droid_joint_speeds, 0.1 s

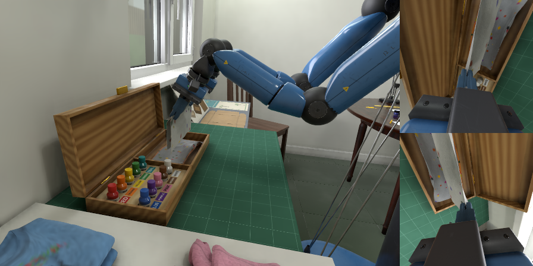R joints -14 34 84 -6 -89 -78, 704 -82 183, 49 1 -87, 87 1 49, 2. L joints -12 33 85 -6 -90 -79, 702 110 180, 49 1 -87, -87 -1 -49, 2. Torso joints 640. Base. Camera 458 857 391, 20 -92 -33, -97 -23 4

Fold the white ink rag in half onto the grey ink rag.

[0.00, 0.32, -0.69, -0.07, 0.47, 0.03, 1.00, 0.08, 0.37, -0.74, 0.04, 0.37, -0.04, 0.99, 0.000, 0.000, 0.000, 0.00]
